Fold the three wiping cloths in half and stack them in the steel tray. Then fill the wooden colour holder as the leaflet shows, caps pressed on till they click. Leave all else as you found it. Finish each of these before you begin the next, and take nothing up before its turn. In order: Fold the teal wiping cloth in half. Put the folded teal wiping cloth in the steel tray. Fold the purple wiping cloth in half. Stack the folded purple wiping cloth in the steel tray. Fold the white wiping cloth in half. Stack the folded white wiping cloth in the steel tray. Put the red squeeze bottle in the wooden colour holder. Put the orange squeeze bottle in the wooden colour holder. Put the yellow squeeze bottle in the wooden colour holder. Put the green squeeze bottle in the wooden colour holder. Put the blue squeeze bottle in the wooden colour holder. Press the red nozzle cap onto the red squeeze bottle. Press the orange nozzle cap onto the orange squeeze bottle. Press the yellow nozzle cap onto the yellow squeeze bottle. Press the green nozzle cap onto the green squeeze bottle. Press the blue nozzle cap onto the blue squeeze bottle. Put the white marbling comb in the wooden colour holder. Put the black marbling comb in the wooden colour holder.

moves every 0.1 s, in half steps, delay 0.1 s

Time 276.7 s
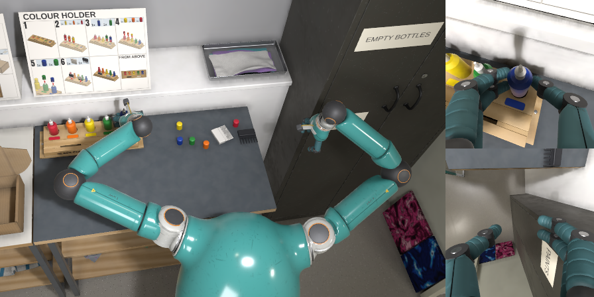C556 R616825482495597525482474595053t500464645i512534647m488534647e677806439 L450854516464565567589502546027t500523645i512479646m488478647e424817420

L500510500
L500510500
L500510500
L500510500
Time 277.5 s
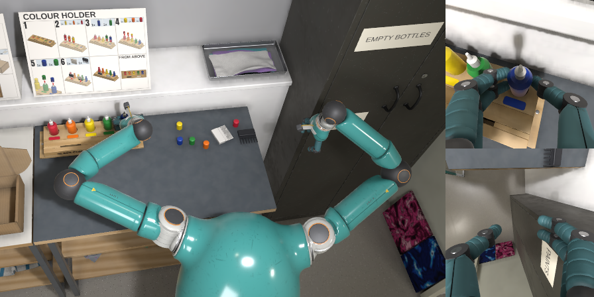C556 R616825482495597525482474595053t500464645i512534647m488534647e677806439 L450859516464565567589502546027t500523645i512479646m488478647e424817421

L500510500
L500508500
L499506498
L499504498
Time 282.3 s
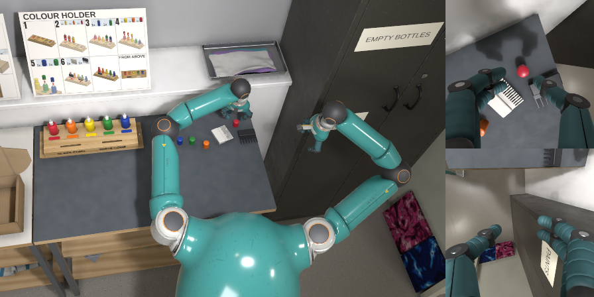C556 R616825482495597525482474595053t500464645i512534647m488534647e677806439 L556863532506597525597500475039t500529646i512472646m488473647e492821478

hold
hold
L500500500
L500502500t500499499i500501500
L500504500
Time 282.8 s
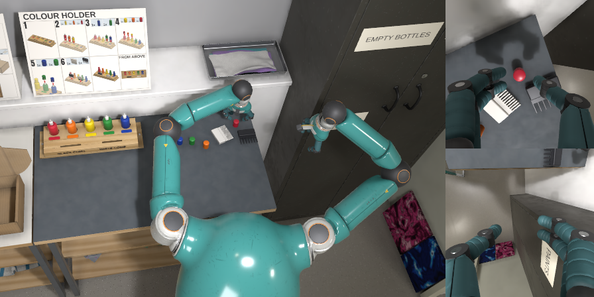C556 R616825482495597525482474595053t500464645i512534647m488534647e677806439 L557864533507597525597500476039t500529646i512472646m488473647e493822479

L500506500t500498500i500502501m500501500
L500512500t500496499i500501500m500502499
L501516502t500498500i500502500m500502500
L501520502t500497500i500503500m500503500
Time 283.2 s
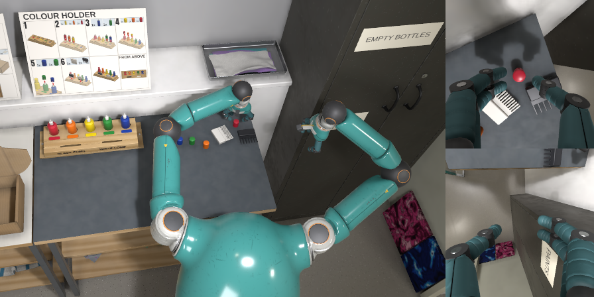C556 R616825482495597525482474595053t500464645i512534647m488534647e677806439 L557866533507597525597500476035t500526645i512474647m488474646e493823479

L503522501t500499500
L503520501t500497500i500502500
L503516501t500500501
L501514502
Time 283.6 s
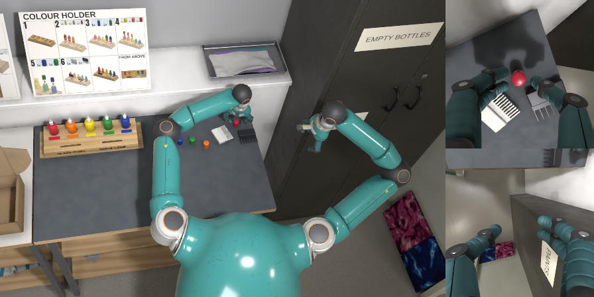C556 R616825482495597525482474595053t500464645i512534647m488534647e677806439 L558870533507597525597500476030t500524645i512476647m488476646e492825479

L501510502t500501500
hold
hold
hold
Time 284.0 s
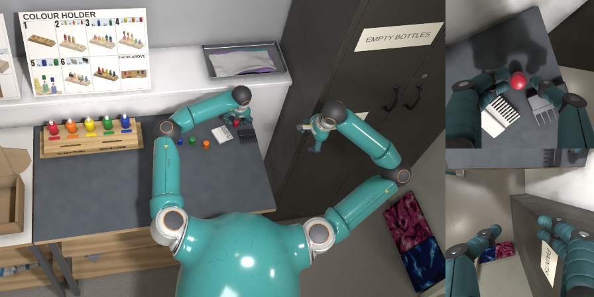C556 R616825482495597525482474595053t500464645i512534647m488534647e677806439 L558872533507597525597500476030t500524645i512477647m488477646e493826479

Lt500496500i500504500m500504500
Lt500488500i500512500m500511500
Li500512500m500511500
Lt500496499i500503499m500503499
Lt500487494i500509496m500510496
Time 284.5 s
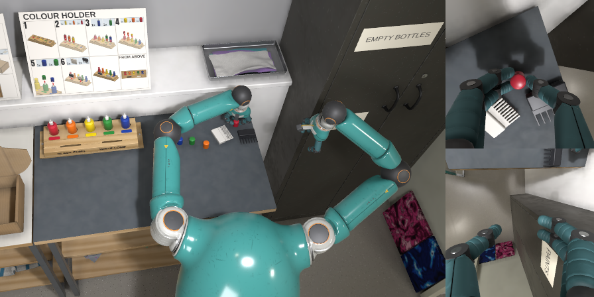C556 R616825482495597525482474595053t500464645i512534647m488534647e677806439 L558872533507597525597500476015t500516646i512485647m488484647e493826479

Lt500477487i500517492m500518492
Lt500473484i500521490m500522490
Lt500474485i500521490m500523489
Li500522490m500524489
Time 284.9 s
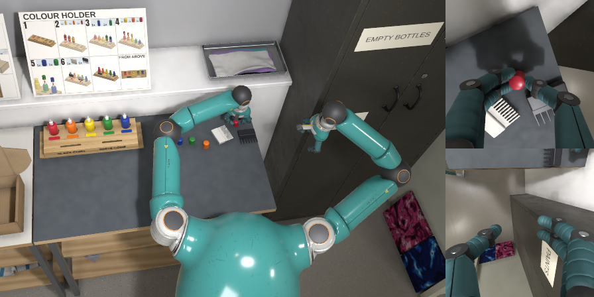C556 R616825482495597525482474595053t500464645i512534647m488534647e677806439 L558872533507597525597500476011t500513643i512486646m488484646e493826479

hold
hold
L500486500
L499470498
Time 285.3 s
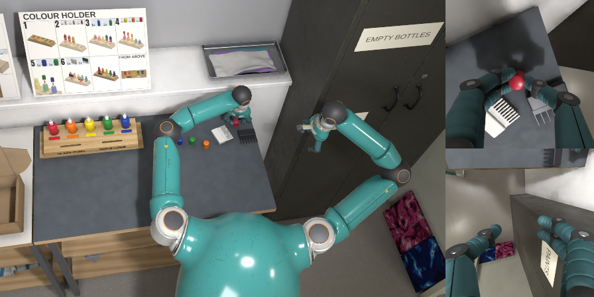C556 R616825482495597525482474595053t500464645i512534647m488534647e677806439 L558872533507597525597500476010t500513643i512486646m488484646e493826479

L496454495
L487446494500498500500
L462452488499492503500
L434464481497488503500
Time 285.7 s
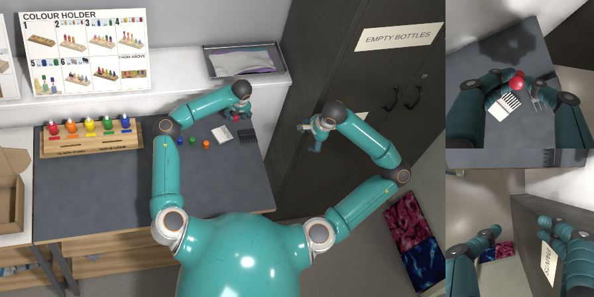C556 R616825482495597525482474595053t500464645i512534647m488534647e677806439 L556862532506597525597500477010t500513643i512486646m488484646e492822478

L419472475496486501500
L413476475498484501500
L415478475498484501500t500476487m500525488
L415478475496484501500
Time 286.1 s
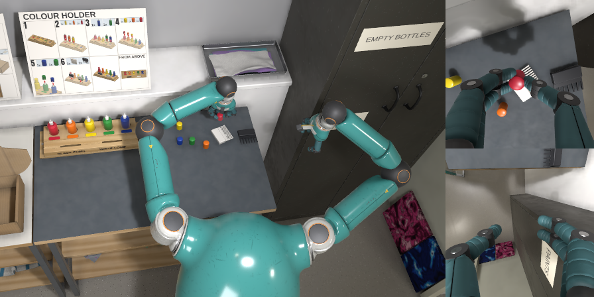C556 R616825482495597525482474595053t500464645i512534647m488534647e677806439 L538856527502597525599501488010t500513643i512487645m488484646e478818475

L413478475496484501500
L413480475496484501500
L413480475496484501500e439486464
L413482475496484501500e439486460
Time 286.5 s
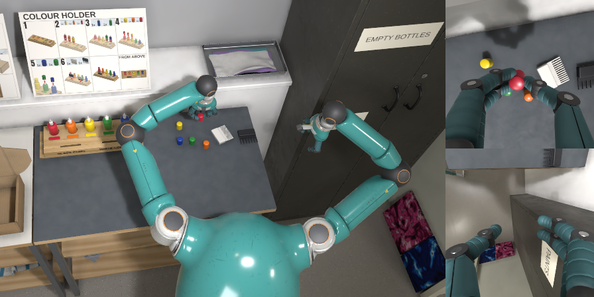C556 R616825482495597525482474595053t500464645i512534647m488534647e677806439 L519851521499597523600501500010t500513643i512487645m488484646e463817469

L414482477497484503500
L414484479497484503500
L412486480496484501500
L411488480496486501500
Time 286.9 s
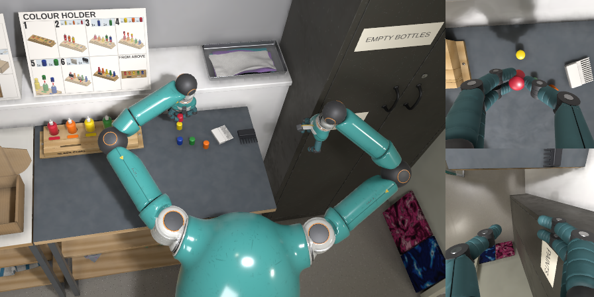C556 R616825482495597525482474595053t500464645i512534647m488534647e677806439 L499847515495598521599503513010t500513643i512487645m488484646e451814460

L409488481496484501500
L411490482496484501500
L409494483497484503500
L410496485499484503500
